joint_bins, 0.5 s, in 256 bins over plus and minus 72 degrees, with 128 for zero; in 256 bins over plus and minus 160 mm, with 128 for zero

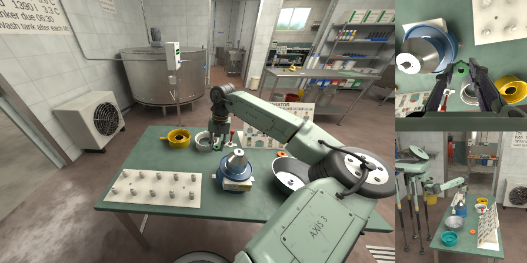R joints 60 105 -77 103 -72 99 -125, 699 -53 181, 0 0 -100, 16 99 0, 33. Torso joints 608. Base. Camera 244 6 588, 81 5 -58, 6 -100 0

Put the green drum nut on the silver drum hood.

145 129 140 125 130 139 96 50 128 128 128 128
